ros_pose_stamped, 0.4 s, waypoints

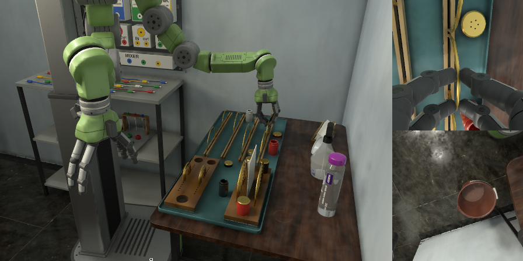R 202 -536 275, 0 0 -100, 48 88 0, 126, tips 18 -74 147, 18 74 147, -18 74 147, -18 -74 147. L 603 160 101, 15 -3 -99, 97 -17 16, 0, tips 19 8 147, 18 -8 147, -18 -8 147, -18 8 148. Base. Camera 511 -1138 698, -14 88 -45, 99 16 -1
right_pose: {position: {x: 0.2023, y: -0.5357, z: 0.2747}, orientation: {x: -0.248, y: -0.969, z: -0.002, w: 0.002}}
right_gripper: {position: 0.1261}
right_thumb: {thumb_x: 0.0184, thumb_y: -0.0738, thumb_z: 0.1467}
right_index: {index_x: 0.0184, index_y: 0.0737, index_z: 0.1467}
right_middle: {middle_x: -0.0184, middle_y: 0.0737, middle_z: 0.1467}
right_ring: {ring_x: -0.0184, ring_y: -0.0737, ring_z: 0.1467}
left_pose: {position: {x: 0.6033, y: 0.1603, z: 0.1011}, orientation: {x: 0.765, y: 0.640, z: 0.049, w: 0.061}}
left_gripper: {position: 0.0004}
left_thumb: {thumb_x: 0.0189, thumb_y: 0.0081, thumb_z: 0.1470}
left_index: {index_x: 0.0184, index_y: -0.0083, index_z: 0.1469}
left_middle: {middle_x: -0.0184, middle_y: -0.0082, middle_z: 0.1469}
left_ring: {ring_x: -0.0184, ring_y: 0.0082, ring_z: 0.1480}
base: {forward: 0.0000, left: 0.0000, turn_left: 0.000}

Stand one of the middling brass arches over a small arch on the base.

right_pose: {position: {x: 0.2021, y: -0.5358, z: 0.2747}, orientation: {x: -0.248, y: -0.969, z: -0.002, w: 0.002}}
right_index: {index_x: 0.0184, index_y: 0.0736, index_z: 0.1467}
right_middle: {middle_x: -0.0184, middle_y: 0.0736, middle_z: 0.1467}
left_pose: {position: {x: 0.6007, y: 0.1511, z: 0.1716}, orientation: {x: 0.765, y: 0.640, z: 0.049, w: 0.061}}
left_gripper: {position: 0.0000}
left_thumb: {thumb_x: 0.0197, thumb_y: 0.0046, thumb_z: 0.1462}
left_index: {index_x: 0.0184, index_y: -0.0031, index_z: 0.1449}
left_middle: {middle_x: -0.0184, middle_y: -0.0034, middle_z: 0.1448}
left_ring: {ring_x: -0.0184, ring_y: 0.0039, ring_z: 0.1470}
base: {forward: 0.0000, left: 0.0001, turn_left: 0.000}
